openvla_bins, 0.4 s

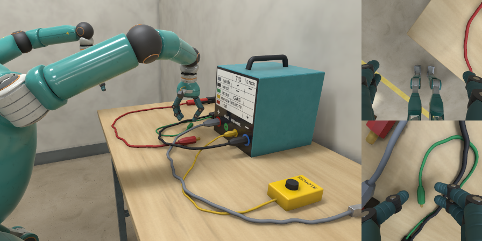R 26 -14 1026, -2 90 43, -93 -18 33, 40, tips 0 -29 145, 12 28 147, -12 27 147. L -404 -157 1180, 0 94 35, 86 18 -48, 126, tips 0 75 145, 12 -74 147, -12 -74 147. Base. Camera 410, 0 -94 -35

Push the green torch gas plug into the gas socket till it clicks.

130 131 134 128 128 128 59 128 132 128 128 124 128 128 124 128 128 128 128 128 128 128 255 128 128 128 128 128 128 128 128 128 128 128 128
